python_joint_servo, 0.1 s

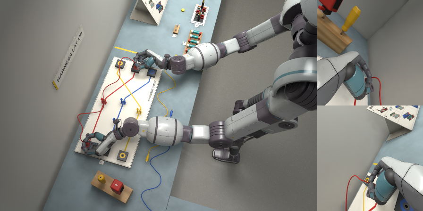R joints 31 14 -43 95 -35 -54 153, 771 10 73, 79 56 -26, 52 -83 -21, 0, tips 23 48 134, 28 66 137, 9 56 79. L joints 34 11 8 72 -45 -38 144, 875 520 73, 97 5 -24, 9 -98 17, 0, tips 23 -47 134, 28 -65 137, 9 -56 79. Torso joints 545. Base. Camera 453 852 1495, 8 -41 -91, -96 -27 4
right.servo_j([0.538, 0.253, -0.745, 1.655, -0.603, -0.939, 2.671])
right.gripper.move(0.000)
right.move_thumb(0.023, 0.048, 0.134)
right.move_index(0.028, 0.066, 0.137)
right.move_middle(0.009, 0.056, 0.079)
left.servo_j([0.599, 0.184, 0.143, 1.264, -0.786, -0.661, 2.513])
left.gripper.move(0.000)
left.move_thumb(0.023, -0.047, 0.134)
left.move_index(0.028, -0.065, 0.137)
left.move_middle(0.009, -0.056, 0.079)
torso.move(0.545)
base.move(0.000, 0.000, 0.000)

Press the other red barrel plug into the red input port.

right.servo_j([0.530, 0.234, -0.728, 1.624, -0.624, -0.914, 2.666])
right.move_thumb(0.028, 0.072, 0.119)
right.move_index(0.032, 0.044, 0.120)
right.move_middle(0.009, 0.056, 0.078)
left.servo_j([0.610, 0.183, 0.146, 1.228, -0.805, -0.646, 2.531])
left.move_thumb(0.028, -0.072, 0.119)
left.move_index(0.033, -0.043, 0.120)
torso.move(0.543)
